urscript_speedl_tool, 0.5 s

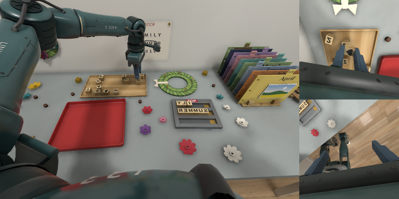R 355 104 92, 0 100 0, 93 0 -36, 110. L -55 371 531, -1 100 0, -20 0 -98, 23. Base. Head 21 46. Camera 1238, 0 71 70, 100 0 0

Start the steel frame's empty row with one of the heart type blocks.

speedl(in_tool([0.000, 0.000, 0.000, 0.00, 0.00, 0.00]), a=5) # right
rq_move(0) # right
speedl(in_tool([0.169, 0.125, 0.000, 0.00, -0.01, 2.06]), a=5) # left
rq_move(216) # left
set_base([0.000, 0.000, 0.000])
set_head([0.00, 0.00])
